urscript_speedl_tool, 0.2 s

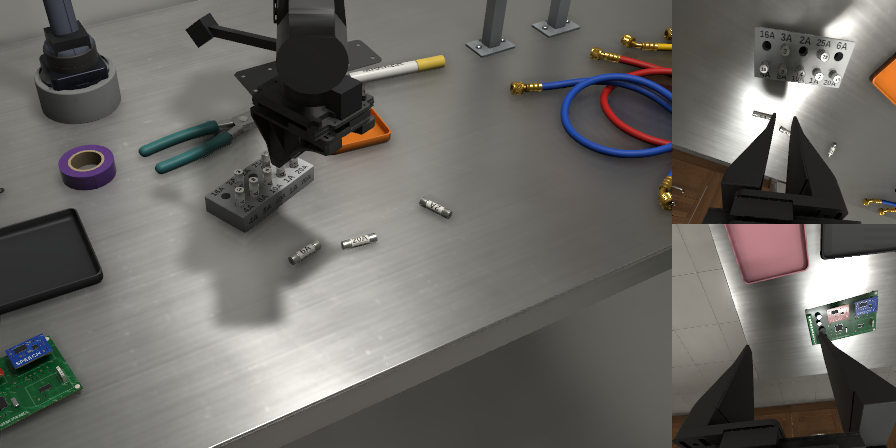R -390 491 435, -1 100 4, 84 -2 54, 75. L -49 518 698, 1 100 -3, 68 1 74, 19. Camera 610, 1 66 75, 100 -1 0

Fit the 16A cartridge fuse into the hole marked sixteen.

speedl(in_tool([0.000, 0.000, 0.000, 0.00, 0.00, 0.00]), a=5) # right
rq_move(0) # right
speedl(in_tool([0.114, -0.131, 0.033, 0.05, -0.03, -0.25]), a=5) # left
rq_move(192) # left
